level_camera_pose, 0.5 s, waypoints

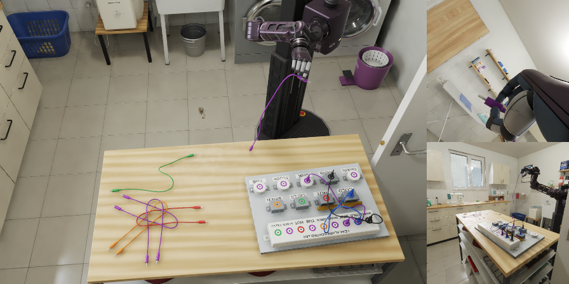R 277 936 981, -18 69 -70, 8 -70 -71, 2, tips 15 28 90, 15 47 91, 6 38 53, -9 36 47, -19 36 43. Base. Camera 1427, -2 79 61, 100 3 0
R569734495482569430508430429002t500500500i500500500m500500500r500500500l500500500 B500500500

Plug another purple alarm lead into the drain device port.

R599770484472568432552451430000t500508497i501493496
